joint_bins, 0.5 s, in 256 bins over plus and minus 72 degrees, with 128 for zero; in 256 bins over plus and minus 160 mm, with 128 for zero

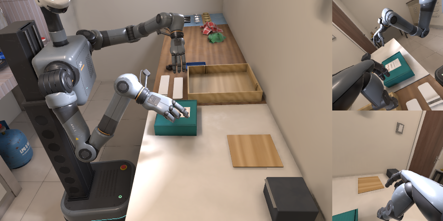R joints 7 14 1 139 -9 -94 58, 516 -317 172, 50 19 -84, 64 -74 22, 39, tips 17 8 124, 27 84 125, 6 44 75, -13 41 66. L joints 64 53 -39 103 105 -80 -29, 545 59 193, -2 -1 -100, -1 100 -1, 60, tips 17 -9 124, 27 -85 125, 6 -85 125, -16 -85 121. Torso joints 557. Base. Camera 478 -1053 712, 0 82 -57, 100 -5 -8

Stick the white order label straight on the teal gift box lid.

128 128 128 128 128 128 128 103 128 128 128 128 128 128 128 128 128 128 128 128 128 128 128 128 128 128 127 159 128 128 128 128 128 128 128 128 128 128 128 128 128 128 128 128
